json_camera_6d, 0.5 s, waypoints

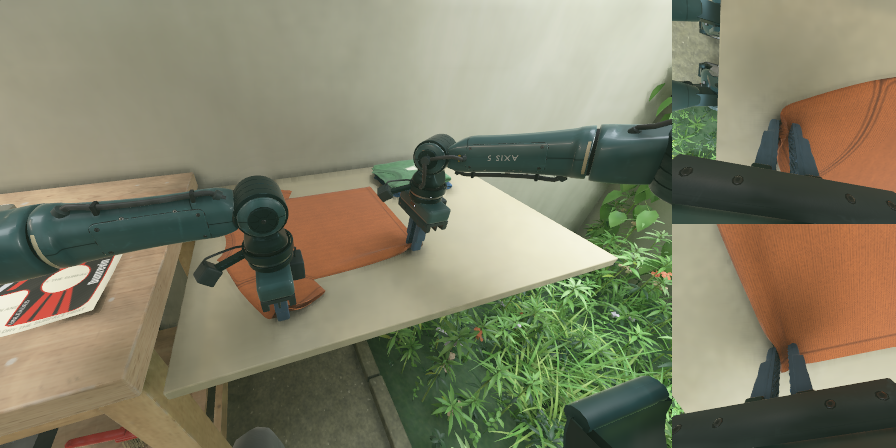R 178 42 585, -1 80 59, -29 -57 77, 12. L -93 145 442, 1 80 59, -29 -57 77, 13. Base. Head -15 36. Camera 391, 0 -81 -59
{"right": {"position": [0.178, 0.042, 0.585], "rotation": [-0.956, 0.169, -0.241, -0.294, -0.569, 0.768], "gripper": 0.012}, "left": {"position": [-0.093, 0.145, 0.442], "rotation": [-0.957, 0.176, -0.229, -0.289, -0.567, 0.771], "gripper": 0.013}, "base": [0.000, 0.000, 0.000], "head": [-0.260, 0.627]}

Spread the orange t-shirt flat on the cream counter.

{"right": {"position": [0.176, 0.041, 0.593], "rotation": [-0.956, 0.170, -0.240, -0.294, -0.562, 0.773], "gripper": 0.002}, "left": {"position": [-0.095, 0.144, 0.449], "rotation": [-0.957, 0.175, -0.230, -0.289, -0.564, 0.774], "gripper": 0.001}, "base": [0.000, 0.000, 0.000], "head": [-0.260, 0.627]}
